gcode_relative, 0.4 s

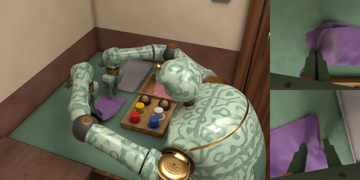R 654 -214 29, 1 10 -100, -8 -99 -10, 33. L 638 -14 87, -1 -13 -99, 1 -99 13, 3. Base. Camera -38 807 955, 39 -70 -59, -88 -47 -3

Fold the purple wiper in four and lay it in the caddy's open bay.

T1 G91 G1 X0.4 Y0.8 Z-15.4
T2 G91 G1 X0.0 Y0.0 Z0.0 A0.0 B0.0 C0.0 S0.0
